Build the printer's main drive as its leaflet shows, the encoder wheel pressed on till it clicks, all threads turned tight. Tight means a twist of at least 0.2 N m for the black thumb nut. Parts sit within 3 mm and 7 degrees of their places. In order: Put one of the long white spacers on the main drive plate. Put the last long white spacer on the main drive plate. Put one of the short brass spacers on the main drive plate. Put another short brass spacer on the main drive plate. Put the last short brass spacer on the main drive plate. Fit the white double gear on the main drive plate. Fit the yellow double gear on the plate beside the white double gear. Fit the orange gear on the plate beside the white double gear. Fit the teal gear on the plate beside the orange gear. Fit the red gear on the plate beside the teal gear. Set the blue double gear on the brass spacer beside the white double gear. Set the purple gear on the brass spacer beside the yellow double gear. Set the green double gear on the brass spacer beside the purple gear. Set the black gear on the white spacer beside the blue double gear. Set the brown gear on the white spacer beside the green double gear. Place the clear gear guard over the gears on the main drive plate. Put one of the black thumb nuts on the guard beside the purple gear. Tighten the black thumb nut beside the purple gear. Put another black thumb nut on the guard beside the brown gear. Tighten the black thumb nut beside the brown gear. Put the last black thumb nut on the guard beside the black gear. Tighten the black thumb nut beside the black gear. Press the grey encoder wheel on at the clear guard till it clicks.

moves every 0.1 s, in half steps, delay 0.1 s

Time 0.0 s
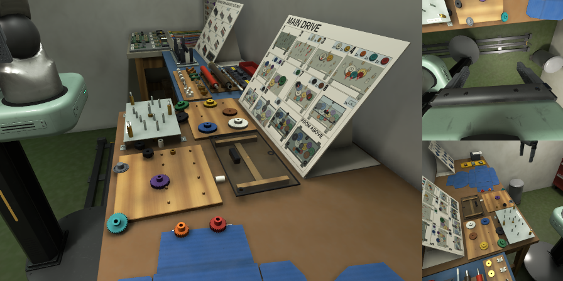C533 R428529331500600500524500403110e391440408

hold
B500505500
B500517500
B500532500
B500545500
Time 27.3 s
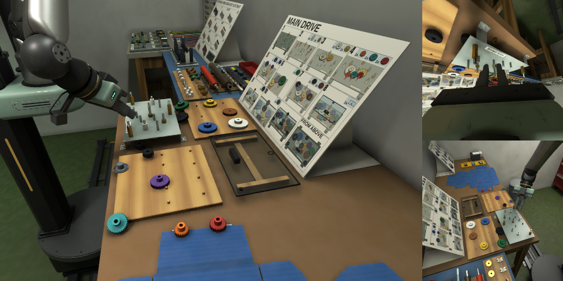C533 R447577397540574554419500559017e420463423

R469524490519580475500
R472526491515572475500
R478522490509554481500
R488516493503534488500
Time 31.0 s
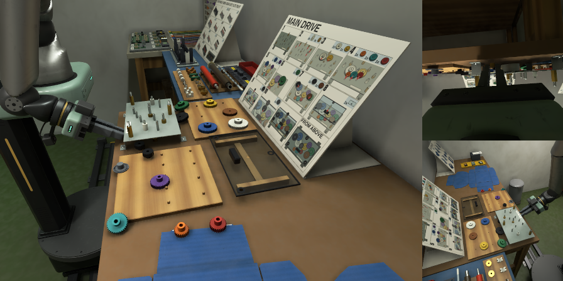C533 R441590396582553520476500597012e415473404

R522430501500478500500
R546434499500458500500
R567456497500440500500
R578478497500430500500
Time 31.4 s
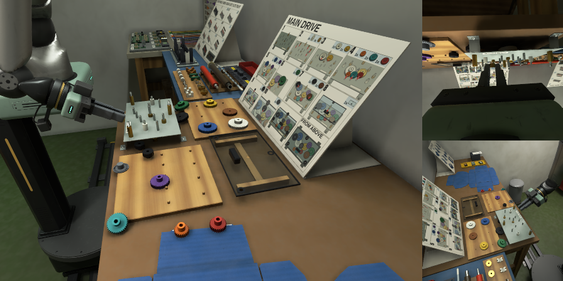C533 R445577396580553529465500594012e411462413

R575496496500434500500
R565504498500442500500
R547506498502458499500
R530504499502474499500
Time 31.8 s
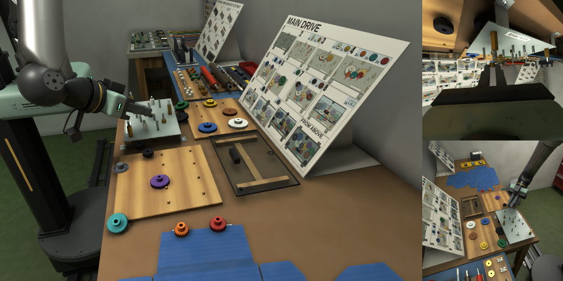C533 R462573395552553567421500561012e420471411

R513500499499488498500
R504500500
hold
hold
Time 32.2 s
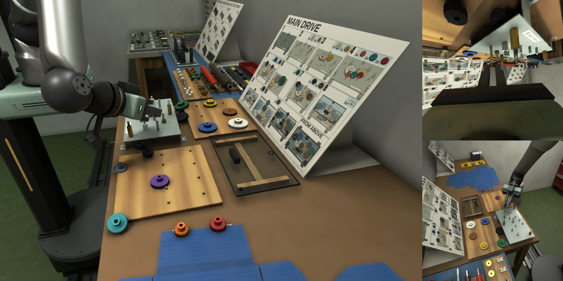C533 R466574395543553573414500551012e424475410

R500510500
R502518499
R502518499
R500516500e511512499
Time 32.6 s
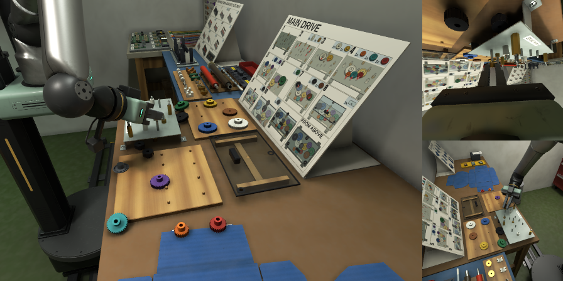C533 R467576395543553573414500551012e424477409

R500522500
R500528500
R500526500
R500524500
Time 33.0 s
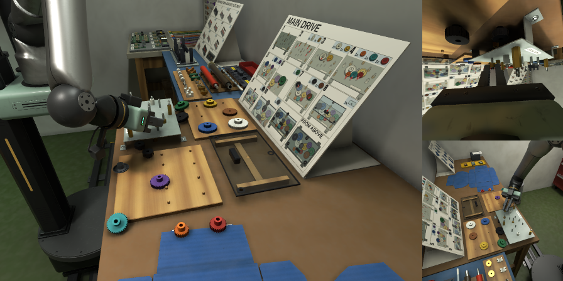C533 R466581395544553573414500551012e426480408

R500514500
hold
hold
R500500500500500500510
R500500500500500500505
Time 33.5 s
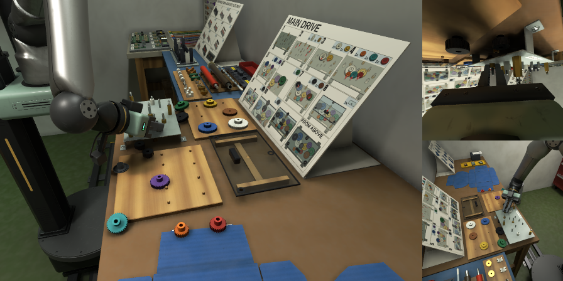C533 R466584395544553573414500551012e427482407

hold
hold
hold
hold
R500482500
